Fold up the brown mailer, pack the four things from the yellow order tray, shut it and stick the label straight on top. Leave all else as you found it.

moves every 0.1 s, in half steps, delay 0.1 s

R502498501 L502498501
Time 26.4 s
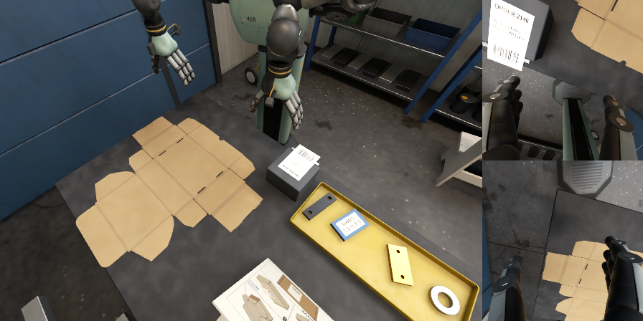C555 R432615428500600499590500457126t500425645i523574647m500574647r477574647e399526493 L522620376500600501410500543126t500576645i523426647m500426647r477426647e593525383

B503503496
B509512485
B519523472
B527532460
L506504492 B534540451
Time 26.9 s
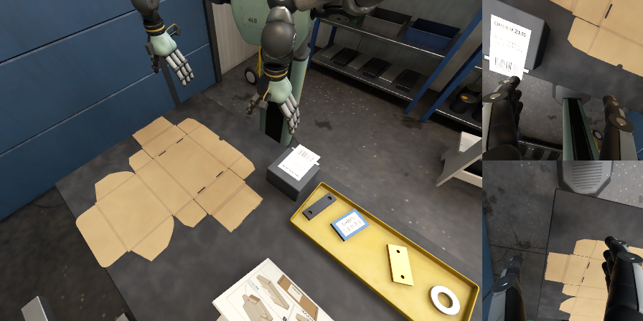C555 R432615427500600499588499452126t500425645i523574647m500574647r477574647e402526493 L518619370500600500412500548126t500576645i523426647m500426647r477426647e591525375

B537544445
B539545443
B536541447
B531536454
B524528464
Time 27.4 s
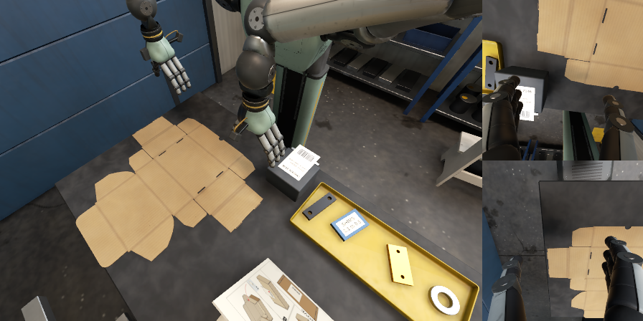C555 R431615419500600500576500435126t500425645i523574647m500574647r477574647e415526491 L504620345500600501424500565126t500576645i523426647m500426647r477426647e576525337

B516519476
B506507490
hold
hold
hold
